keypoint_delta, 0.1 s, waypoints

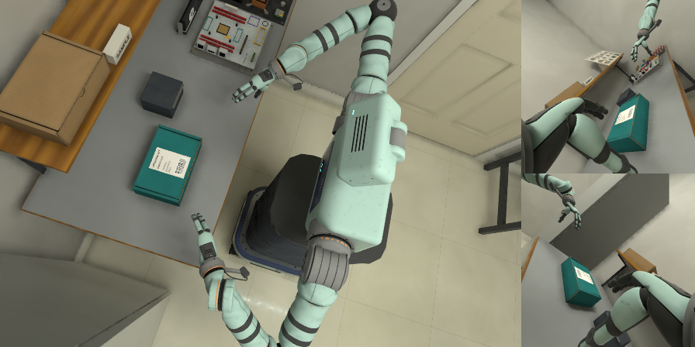R 136 969 560, -43 87 -24, -73 -49 -48, 81, tips 13 -11 103, 18 89 104, 3 90 105. L 14 963 117, -19 88 43, 32 47 -82, 81, tips 12 11 103, 18 -89 104, 3 -90 105. Base. Camera 1961, 18 94 29, 98 -19 0

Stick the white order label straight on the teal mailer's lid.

R512494508503499499503501496t500500500m500500500 L499501500502499500501499500t500500500i500500501m500500499 B500500500
